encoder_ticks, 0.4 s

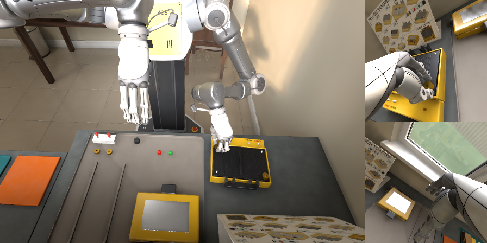R joints 106 39 -67 98 -104 94 -100, 561 38 442, 0 0 -100, 100 0 0, 104, tips 9 -10 133, 25 112 135, 7 113 135, -11 113 131. L joints 3 36 -37 138 -6 -105 73, 440 272 69, 0 0 -100, -88 -47 0, 17, tips 16 -33 134, 26 -67 136, 7 -67 136, -11 -45 64. Torso joints 723. Base. Camera 949 150 836, -64 -3 -77, -4 100 0
3258,2497,1290,3159,865,3114,908,104,9,-10,133,25,112,135,7,113,135,-11,113,131,2081,2463,1622,3624,1984,852,2874,17,16,-33,134,26,-67,136,7,-67,136,-11,-45,64,723,0,0,2048

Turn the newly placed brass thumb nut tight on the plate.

3259,2496,1290,3158,865,3114,908,104,9,-10,133,25,112,135,7,113,135,-11,113,131,2034,2327,1714,3604,1906,859,2710,3,16,-40,133,25,-63,135,7,-63,135,-11,-45,64,723,0,0,2048
